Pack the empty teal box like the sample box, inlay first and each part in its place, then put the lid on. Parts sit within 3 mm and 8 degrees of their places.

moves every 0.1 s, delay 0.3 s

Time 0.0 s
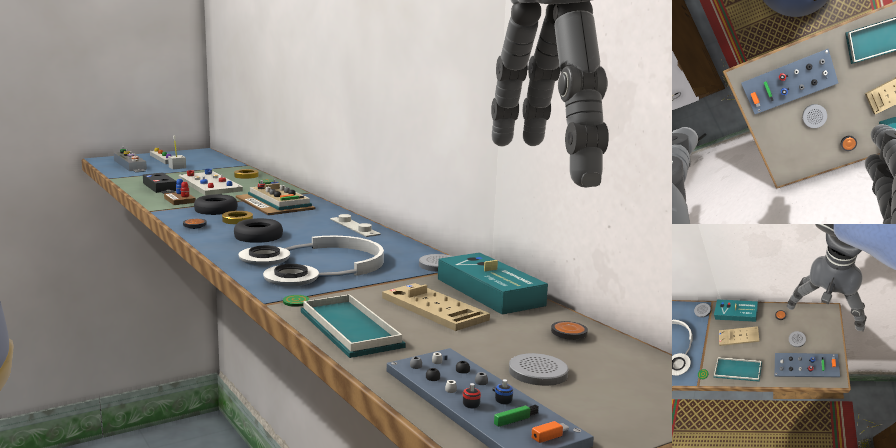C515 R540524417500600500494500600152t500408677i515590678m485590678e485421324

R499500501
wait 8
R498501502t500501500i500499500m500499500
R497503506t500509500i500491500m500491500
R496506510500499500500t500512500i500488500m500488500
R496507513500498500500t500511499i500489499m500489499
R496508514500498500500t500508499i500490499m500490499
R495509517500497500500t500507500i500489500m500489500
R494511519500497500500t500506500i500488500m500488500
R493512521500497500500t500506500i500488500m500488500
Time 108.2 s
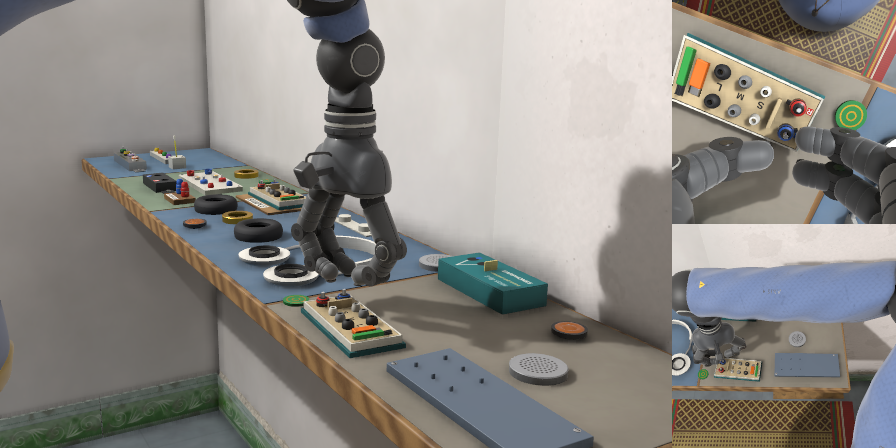C515 R500577479500600500430500572016t500480659i515519660m485518661e512454378

R499504500500500500500
hold
hold
Rt500507500i500495500m500494500
hold
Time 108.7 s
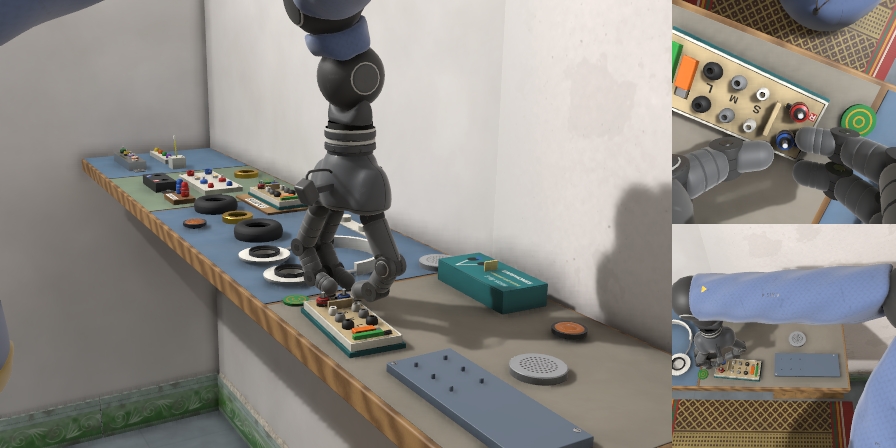C515 R500581480500600500430500571016t500480659i515519660m485518661e513456379

Ri500495500
Rt500499500i500499500m500494500
Ri500499499m500494499
Rm500494499
Rt500502499i500497499m500500499
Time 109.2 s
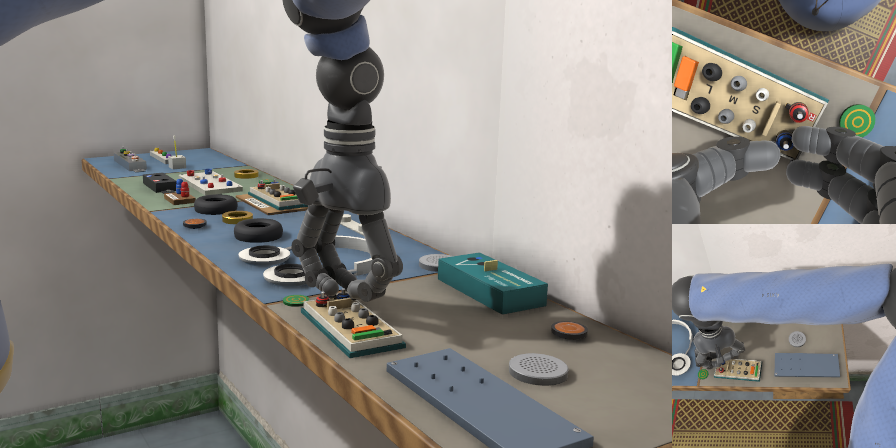C515 R500581480500600500430500571006t500485659i515516661m485513661e513456379

Rt500504498i500496498m500500499
Rt500501499i500499499m500500501
Rt500502499i500498499m500498500
Rt500504498i500496498m500496499
hold
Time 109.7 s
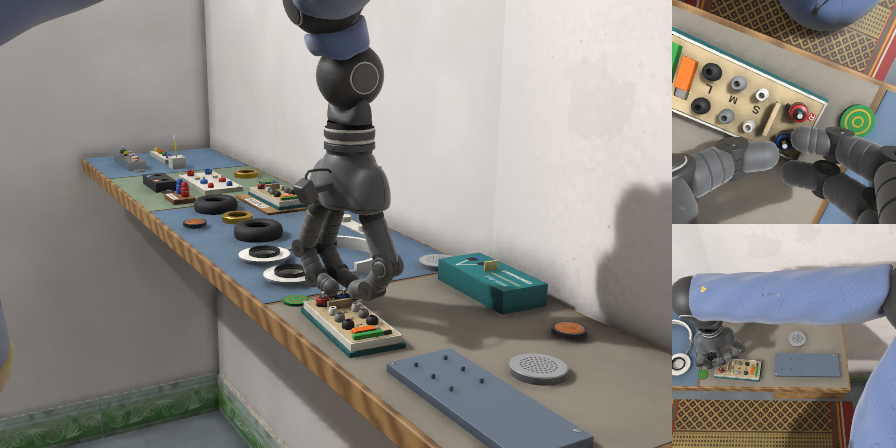C515 R500581480500600500430500571005t500484659i515515660m485508659e513456379

Ri500495498
Rt500505498m500498499
hold
hold
hold
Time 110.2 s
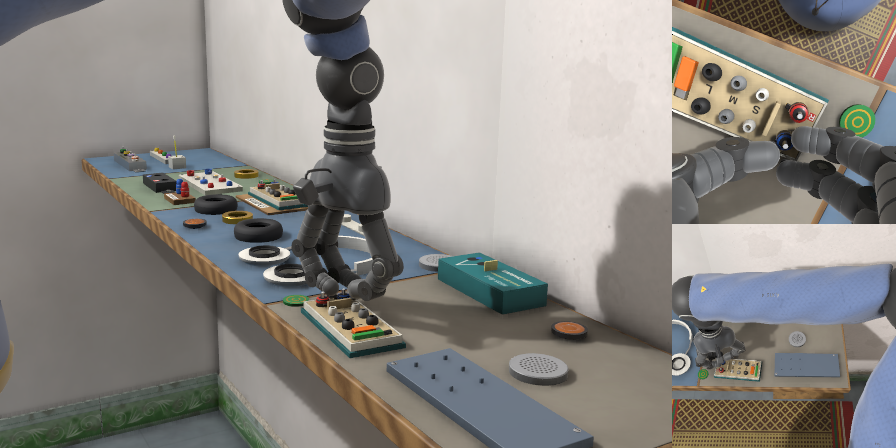C515 R500581480500600500430500571003t500485659i515515661m485505659e513456379

hold
hold
hold
hold
hold
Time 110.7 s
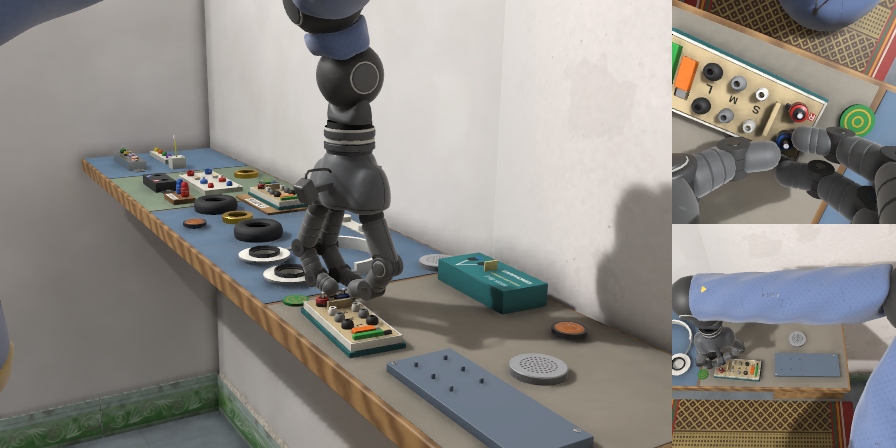C515 R500581480500600500430500571002t500485659i515516661m485504658e513456379

hold
hold
hold
hold
hold
